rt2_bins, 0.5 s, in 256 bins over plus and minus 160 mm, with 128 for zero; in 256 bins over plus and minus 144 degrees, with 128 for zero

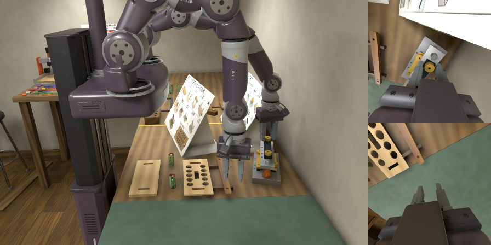R 348 -200 991, 1 0 -100, 97 -25 0, 33. L 533 91 979, 0 0 -100, 99 15 0, 34. Base. Camera 213 -952 1488, -1 92 -39, 100 0 -3

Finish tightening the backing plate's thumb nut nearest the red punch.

0 128 128 128 128 128 128 166 129 128 128 128 128 111 202 128 128 128
